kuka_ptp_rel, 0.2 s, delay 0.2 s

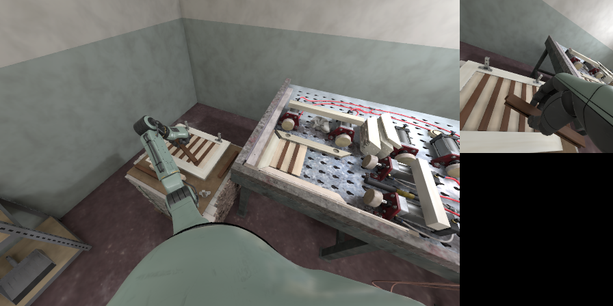R joints -18 41 78 -37 -103 72, 759 94 882, 12 5 -99, 42 -91 0, 19, tips 19 37 148, 31 75 150, 8 75 149, -14 52 67. Torso joints 544. Base. Head -15 50. Camera 105 -20 1520, 62 -17 -77, -26 -97 0

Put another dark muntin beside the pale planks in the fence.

PTP_REL {A1 4.51, A2 -0.27, A3 2.55, A4 -0.78, A5 -2.04, A6 -1.39}
GRIP(4.3)
